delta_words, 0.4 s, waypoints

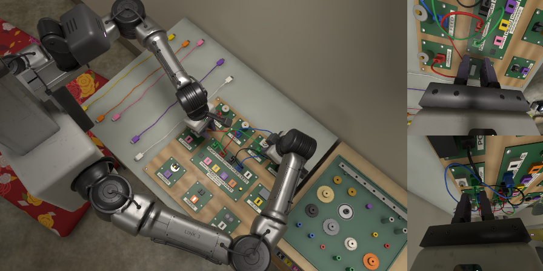R 226 1075 351, -28 93 23, -64 1 -77, 21. L 24 1074 415, 29 93 -23, -63 1 -77, 25. Base. Camera 1185, 1 94 35, 100 -1 0

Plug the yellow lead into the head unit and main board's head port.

R left 47 up 79 away 68 tipnear 8 ccw 15 tipright 13 open 4 L left 51 up 74 away 13 tipaway 8 ccw 15 tipleft 13 B500500500
